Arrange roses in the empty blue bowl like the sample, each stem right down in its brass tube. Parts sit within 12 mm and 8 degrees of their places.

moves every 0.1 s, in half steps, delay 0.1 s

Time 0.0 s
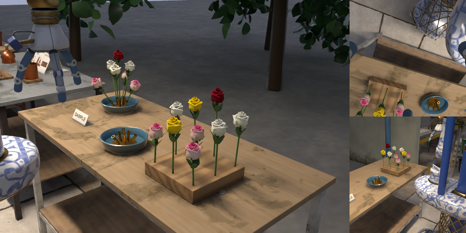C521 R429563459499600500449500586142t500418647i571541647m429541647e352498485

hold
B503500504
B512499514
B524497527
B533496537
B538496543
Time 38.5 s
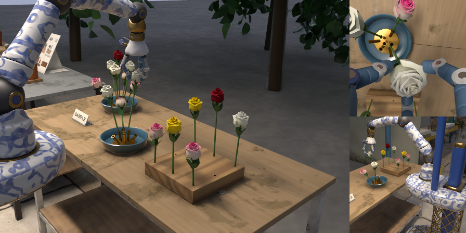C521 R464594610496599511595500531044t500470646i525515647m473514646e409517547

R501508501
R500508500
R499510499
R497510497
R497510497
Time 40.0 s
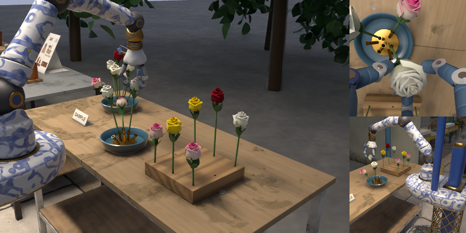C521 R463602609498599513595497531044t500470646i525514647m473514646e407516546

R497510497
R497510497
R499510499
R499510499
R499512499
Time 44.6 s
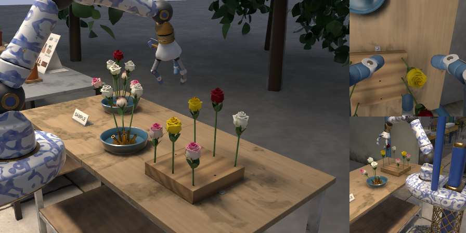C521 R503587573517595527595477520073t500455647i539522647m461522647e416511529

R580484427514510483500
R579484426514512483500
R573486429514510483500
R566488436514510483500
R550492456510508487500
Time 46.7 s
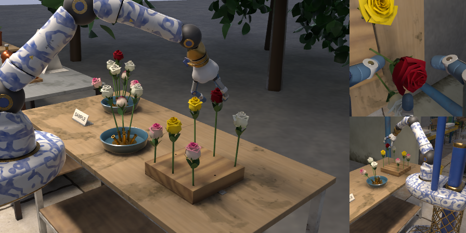C521 R538596555539583539590456503069t500457647i537521647m463521647e435521521

R501504501
hold
Rt500503500i498499500m502499500
Rt500505500i496498500m504498500
Rt500505500m504498500
Rt500505500i496498500m504498500
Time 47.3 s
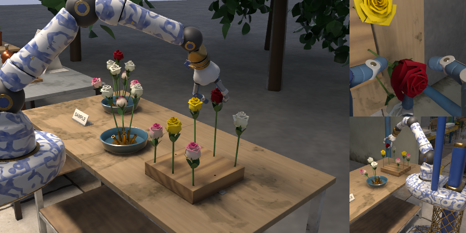C521 R539597555539583539590456503062t500461647i533519646m466519647e435522521

Rt500505500i496498500m504498500
Rt500505500i496498500m504498500
Rt500505500i496498500m504498500
Rt500502500i501500500m500501500
Rt500503499i496497499m505497499
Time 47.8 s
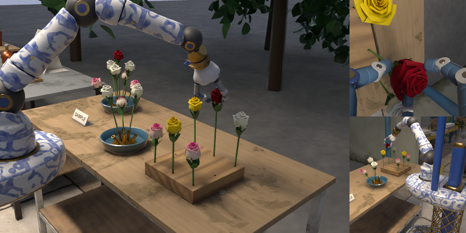C521 R539597555539583539590456503051t500468647i529517647m470517647e435522521

Rt500505498i493496498m507495498
hold
Ri492496498m507496498
Rt500505499
hold
Ri493497498
R500496500
R500486500
R500470500e493496507
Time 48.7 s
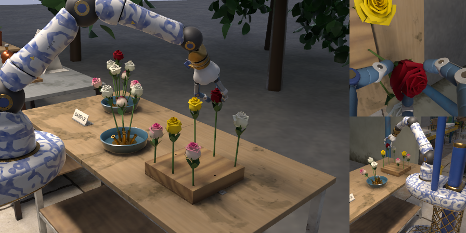C521 R539597555539583539590456503048t500470647i528516646m471516647e435522521

R499444501
R496422504
R479422505500496500500
R458438504500490500500
R427458508501484501500
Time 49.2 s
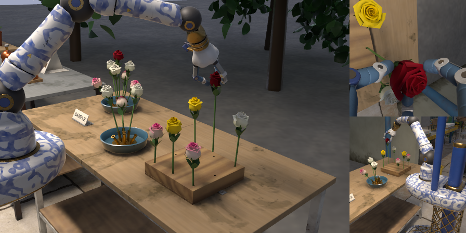C521 R536581556539583539590456505047t500470646i528516646m472516647e432519522

R404472511501480501500
R394482518500476503500
R393488525499474501500
R395492533499472501500
R395494538500472503500m507498498
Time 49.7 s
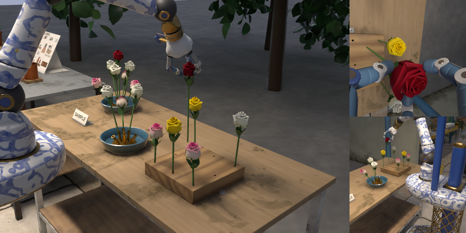C521 R511575561530583547587456521047t500470646i528516646m472516647e415507516

R398496544500474503500
R401498549500474503500
R402498554500476503500
R405500556500478503500
R408502559500482503500
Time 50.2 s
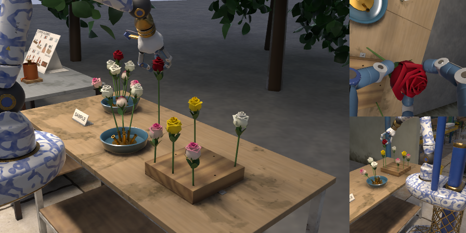C521 R484574573518583552581457540047t500470646i528516646m472516646e400501512

R410502563500484503500
R410502566500484503500
R413504566500484503500
R418508560500486503500
R425512556501488501500
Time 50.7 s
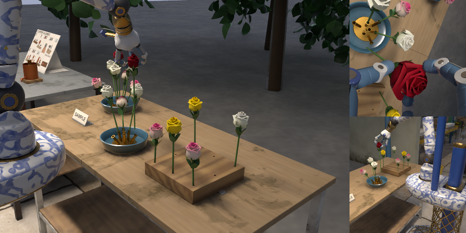C521 R460575590509584554575458551046t500470646i528516646m472516646e391499510

R446516540m507498498
R471518522500496500500
R489512509
hold
hold
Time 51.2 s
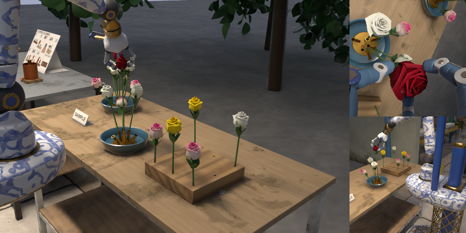C521 R450578597507583555572458555046t500471646i528516646m473516646e389499511

hold
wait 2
R500500503
R499504507
R499506510i493498499
R499506507
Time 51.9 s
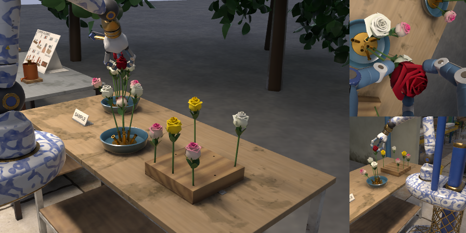C521 R450579598507583555572458555046t500471646i527516646m473516646e389499511

R500506506501500501500m506497498
R499506504i493498498
R500506503
R499506501
R500508500
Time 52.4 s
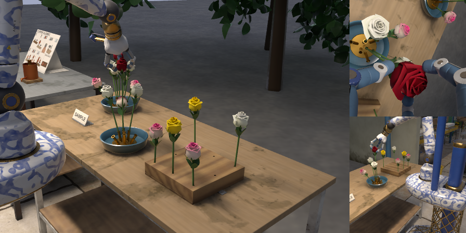C521 R450580600506583555573458555046t500471646i527516646m472516646e390499512

R500510500
R501510501i494498498
R500510500
R500510497
R500500500
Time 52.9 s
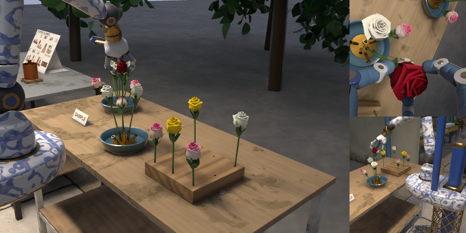C521 R450583600506583555573458555045t500471646i527516646m473517646e391499513

Rm506497499
R500498503
hold
hold
hold
R500490500m507496498
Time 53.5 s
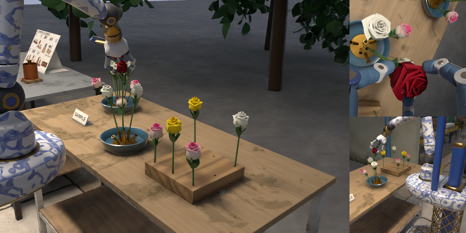C521 R450583600506583555573458555045t500471646i527516646m472517646e391499513

R500482500
R500478500
R500480500m507497498
R500488500
R500494500
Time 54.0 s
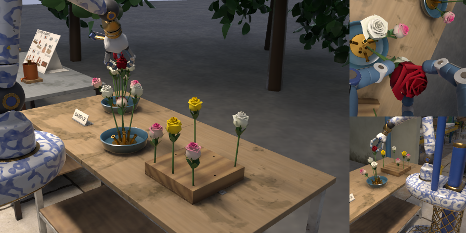C521 R450578600506583555573458555045t500471646i527516646m472516646e390499512

hold
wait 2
R504502498
R506506497
R508508497
R508508497
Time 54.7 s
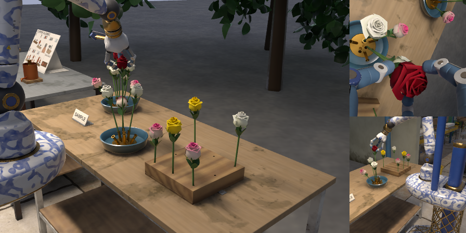C521 R451579600506583555573458555045t500471646i527516646m472516646e390499512

R507508496
R504508496
R503508497
R501508499
R500510500
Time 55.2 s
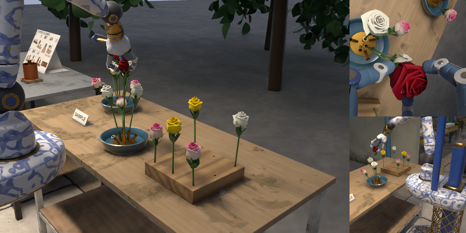C521 R452581599506583555573458555045t500471646i527516646m472516646e391499513

R500510500
R500510500
R500510500
R499512499
R497512497501500499500
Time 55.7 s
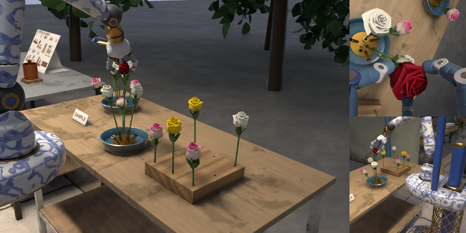C521 R452584599506583555573458555045t500471646i527516646m472516646e392500513

R496510496
R496510496501500499500
R497510497500500497500t500502499m508498498
R497510497500500497500
R494510497501500499500
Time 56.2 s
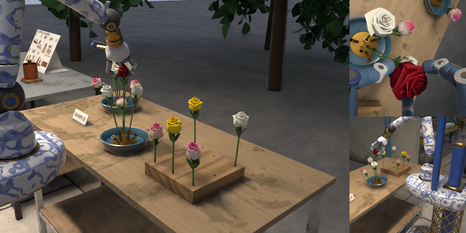C521 R452587598507583556572457554045t500471646i527516646m472516646e392500513

R496510496501500499500m507498498
R497512497501500499500
R499512499
R499510499
R499510499
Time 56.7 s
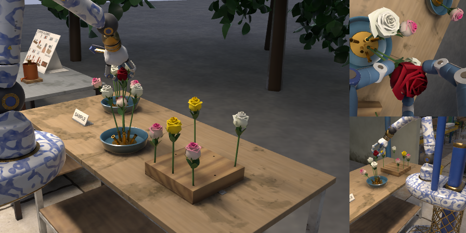C521 R451590597508582557572455554045t500471646i526516646m473516646e392500513

R500512500
R500512500
R500512500
R500512500
R500512500
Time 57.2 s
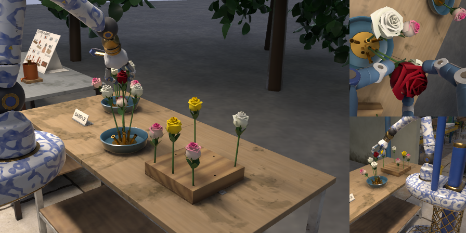C521 R450593597508582557571455554045t500471646i526516646m473516646e393500514

R501510499
R501510499
R500498500
Rm505496499
Rm506495498
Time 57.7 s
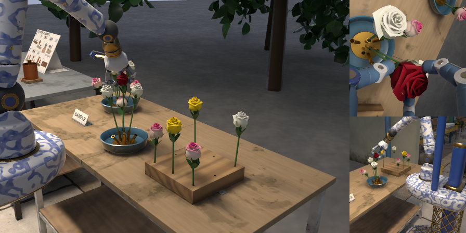C521 R451594597508582557571455554045t500471646i527516646m473518646e394500514

Ri494499499
Rm507496498
hold
Rt500501500i497499499m503498499
Rt500499500i500499500m500501500
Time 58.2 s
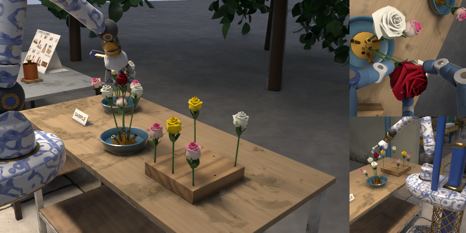C521 R450594597508582557571455554045t500471646i527516646m473516646e393500514

Ri501500500m499501500
Rt500498500i501501500m499501500
Rt500498500i502501500m498501500
Rt500497500i502501500m498501500
R500498500t500491500i507504500m493504500
Rt500488500i509505500m491505500
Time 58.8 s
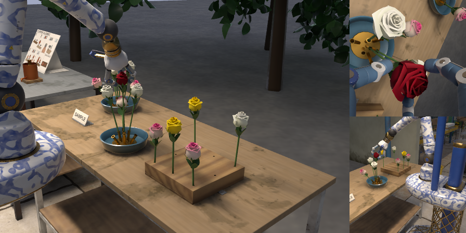C521 R450594597508582557571455554052t500468646i529518647m470518646e393500514

Ri508504500
hold
hold
hold
hold
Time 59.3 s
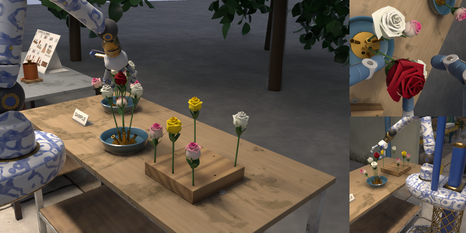C521 R450594597508582557571455554072t500456646i538522647m462523646e393500514

hold
hold
R500488494
R500476489
R501456479
R508444466
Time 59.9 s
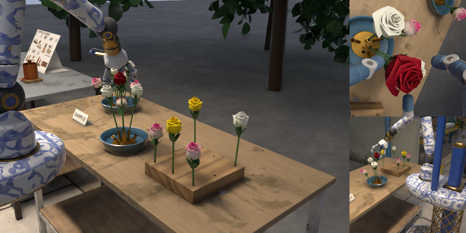C521 R450592596508582557572455554073t500456646i538522647m462523646e392500513

R528454453501504499500
R555474442501508499500
R578492439501510499500
R589504435501512499500
R592514435501514499500
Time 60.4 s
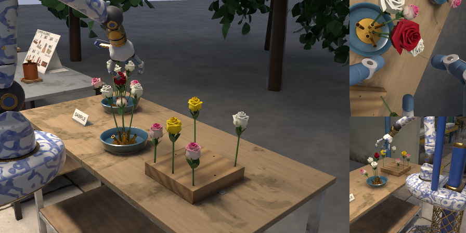C521 R461582584512581557573454550073t500456646i538522647m462523646e389499508

R593518437503514497500
R593520437503514497500
R592518438503516497500
R592518438503518497500
R593518440503518497500
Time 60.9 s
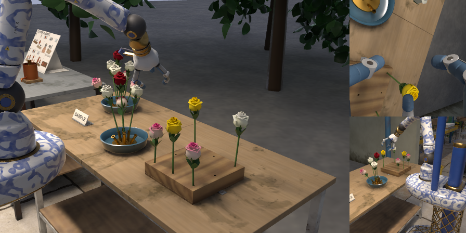C521 R485587567520580557578452539073t500456646i538522647m462523646e401501511

R593516440504522496500
R595514441504526496500
R592512441504526496500
R592512438504526496500
R590512437506524494500
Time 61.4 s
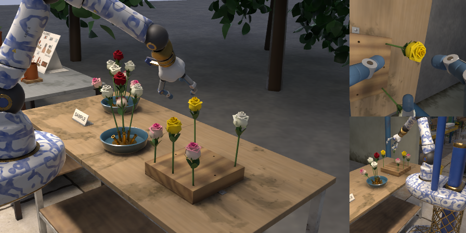C521 R510591551533577555583449522073t500456646i538522647m462523646e416507512

R590512434506522494500
R590514434504522496500
R589516435503520497500
R585516440503518497500
R578516447503516494500
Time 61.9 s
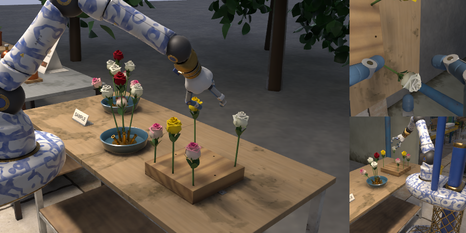C521 R534595534545574550584446504073t500456646i538522647m462523646e431516510

R560512463501512496500
R539510479
R518504492501504499500
hold
hold
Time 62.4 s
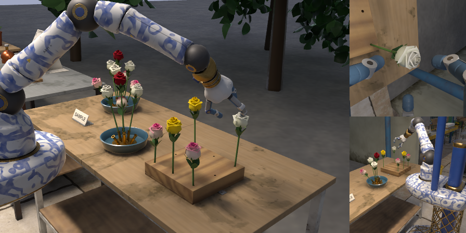C521 R548598525550573547583445496073t500456646i538522647m462523646e440524507

hold
R506508506
R512516511
R522532521
R529542528
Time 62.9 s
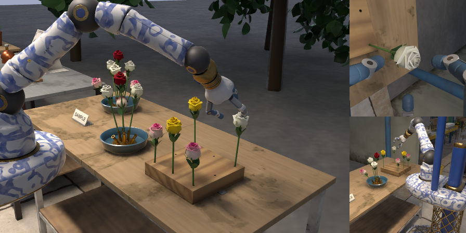C521 R549599526551572547583445495073t500456646i538522647m462523646e441525508

R530546526
R528540523t500502500i498499500m502498500
R520528519i496498500m503498500
R512518514t500505500i493496499m507496499
R507508507t500501500i499499500m501499500
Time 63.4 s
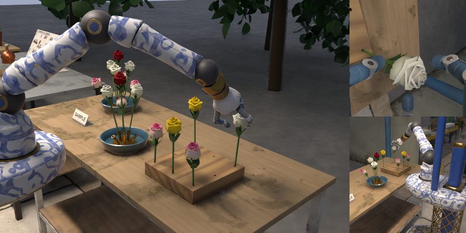C521 R556610532551573547583445495070t500457646i537522647m463522646e448534510

R501504501
R500500500
Rt500502500i498499500m502499500
Rt500504500i496498500m504498500
hold
